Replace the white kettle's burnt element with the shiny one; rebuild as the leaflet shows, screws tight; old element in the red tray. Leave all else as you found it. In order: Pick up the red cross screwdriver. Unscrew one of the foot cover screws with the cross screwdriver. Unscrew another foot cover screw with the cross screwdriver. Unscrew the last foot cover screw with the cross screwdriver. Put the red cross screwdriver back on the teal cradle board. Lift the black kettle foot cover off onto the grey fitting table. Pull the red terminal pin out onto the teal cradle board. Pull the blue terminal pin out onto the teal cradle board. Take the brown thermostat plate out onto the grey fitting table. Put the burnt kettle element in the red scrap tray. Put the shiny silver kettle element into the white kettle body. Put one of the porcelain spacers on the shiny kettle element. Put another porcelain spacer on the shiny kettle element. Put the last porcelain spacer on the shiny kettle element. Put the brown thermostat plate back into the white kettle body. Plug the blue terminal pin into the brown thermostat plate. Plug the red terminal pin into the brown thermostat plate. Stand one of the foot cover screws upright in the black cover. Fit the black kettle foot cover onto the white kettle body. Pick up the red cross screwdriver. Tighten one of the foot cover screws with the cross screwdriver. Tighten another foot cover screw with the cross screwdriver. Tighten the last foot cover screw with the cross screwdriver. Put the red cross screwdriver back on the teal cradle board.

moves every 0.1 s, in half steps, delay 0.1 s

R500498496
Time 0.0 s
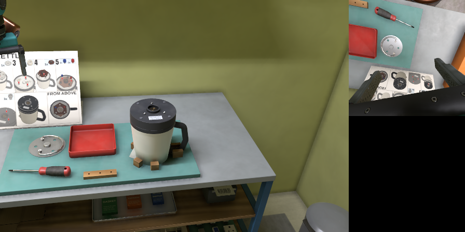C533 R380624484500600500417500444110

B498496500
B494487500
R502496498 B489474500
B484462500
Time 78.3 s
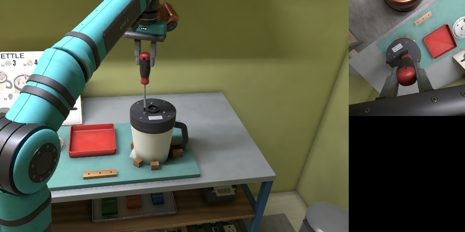C533 R488605483500600500403500526031

R496496498500636500500
R498498498500636500500
R498498498500636500500
R498496500500634500500
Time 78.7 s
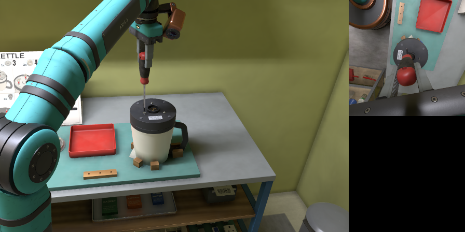C533 R487605483500600500453500588031

R500496500500634500500
R500496500500636500500
R500498498500636500500
R500496498500636500500
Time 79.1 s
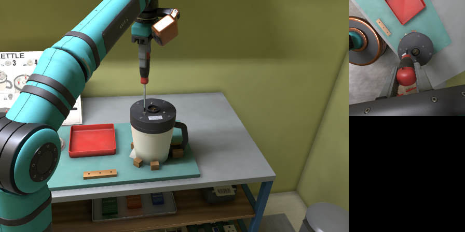C533 R487605483501600500541500591031

R500496498500636502500
R502498498500632502500
R502506498500598500500
R500514498500552500500
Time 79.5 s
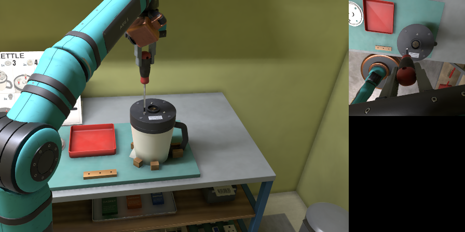C533 R487605483500600500590500544031

R498512498500484500500
R498506496502424500500
R498504496500384500500
R498502496500370500500
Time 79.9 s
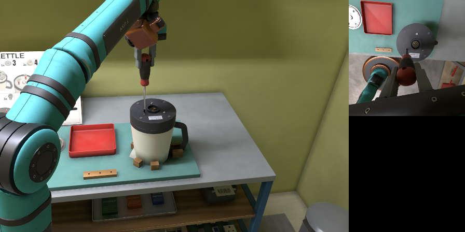C533 R487607483500600500584500555031

R498502496500364500500
R498502496500364500500
R499502494500362500500
R499502494500362500500
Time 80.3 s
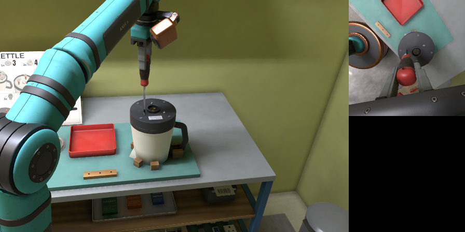C533 R487607483500600500509500600031

R499502494500362500500
R500502496500364500500
R500502496500364500500
R500502496500362500500
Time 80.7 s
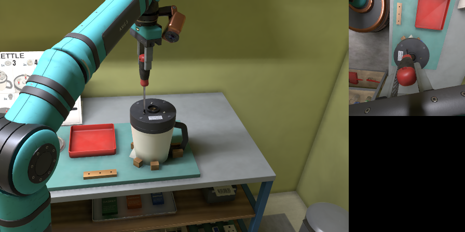C533 R487607483500600500442500581031

R500502496500362500500
R502502496502362500500
R502502496500362500500
R502502496500362502500
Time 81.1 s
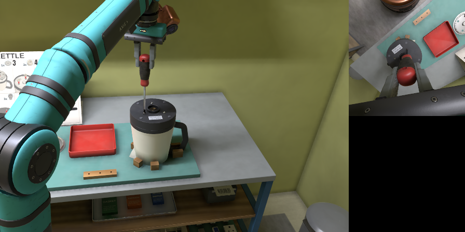C533 R488607482500600500400500503031

R502502498500364500500
R502502498500364500500
R502502498500364500500
R502502500500362500500
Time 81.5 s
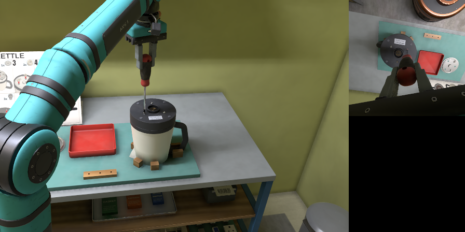C533 R488607483500600500429500429031

R502502500500362500500
R500500500500366500500
R500486498500414500500
R500468498500480500500
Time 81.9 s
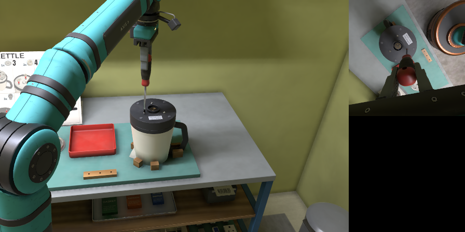C533 R488607483500600500496500400031

R500460496500550500500
R503464494500598500500
R509478495502626500500
R514486498502636500500
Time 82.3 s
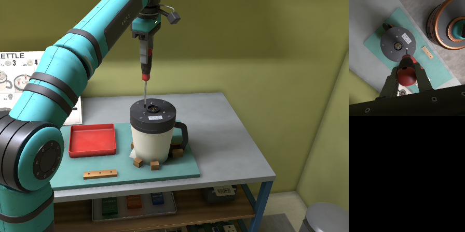C533 R488602483500600500463500407031

R520494498502638500500
R524496501500640500500
R528496501500640500500
R530496501500640500500
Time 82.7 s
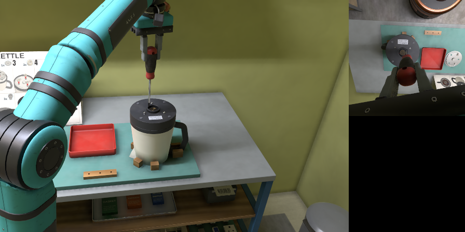C533 R493601483500600500403500476031

R532498503500638500500
R534498504500638500500
R532498503500638498500
R530496503500640498500
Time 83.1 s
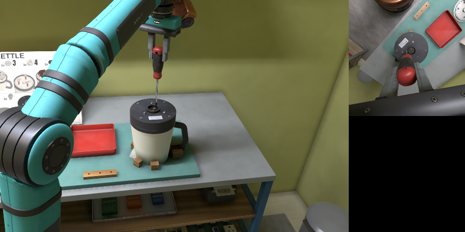C533 R499601485499600500417499555031

R524496503500640500500
R522496502500640500500
R516498502500638500500
R510498501498638500500
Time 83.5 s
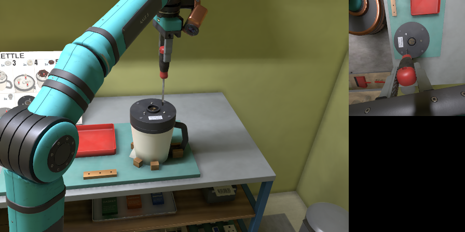C533 R502601485500600501475499597031

R504496500500640500500
R502496500500640502500
R502496500500634500500
R500496498500596502500
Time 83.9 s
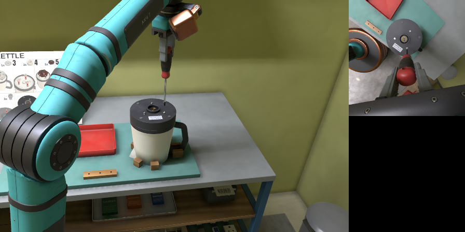C533 R503601486500600500555500583031

R500496498500552500500
hold
hold
hold
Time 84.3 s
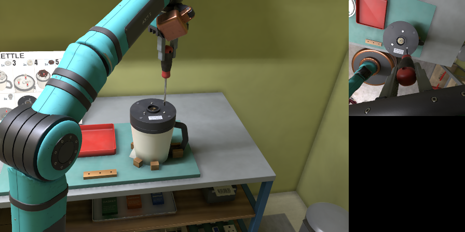C533 R503601486500600500579500561031

hold
R498516496
R498534498500502500500
R500540498
R500534498500494500500
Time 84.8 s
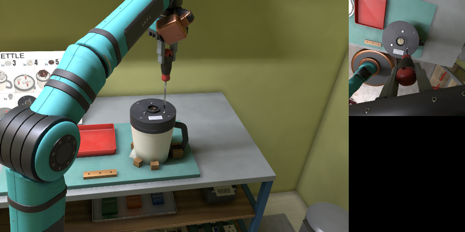C533 R503606486500600500580500560031

R500520496500454500500
R498506496500410500500
R498502496500380500500
R498502496500368500500
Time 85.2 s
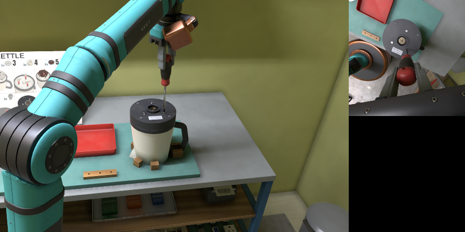C533 R503608486500600500548500588031

R498502496500364500500
R498502496500364500500
R500502496500364500500
R501502494500364500500
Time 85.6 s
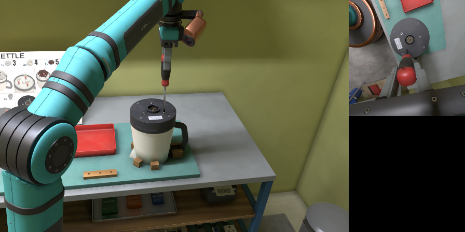C533 R503608486500600500470500595031

R501500494500364500500
R501500494500362500500
R500500496500362500500
R500500496500364500500
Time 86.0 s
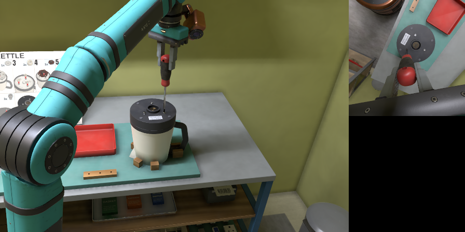C533 R503608486500600500410500543031

R502500496500364500500
R502500496500364500500
R502500498500364500500
R502500498500364500500
